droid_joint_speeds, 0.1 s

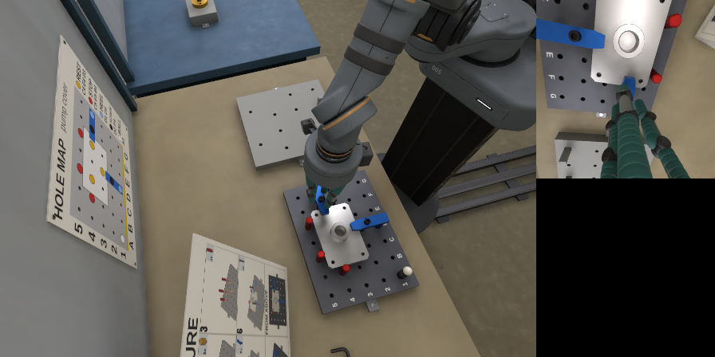R joints 18 -32 34 115 -9 36 -118, 539 37 945, 0 0 -100, 84 54 0, 27. Torso joints 824. Base. Camera 792 233 1606, -24 -41 -88, -82 57 -4

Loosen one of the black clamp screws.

[-0.21, 0.28, -0.06, 0.13, 0.01, -0.09, 2.01, 0.77, 0.000, 0.000, 0.000, 0.00]
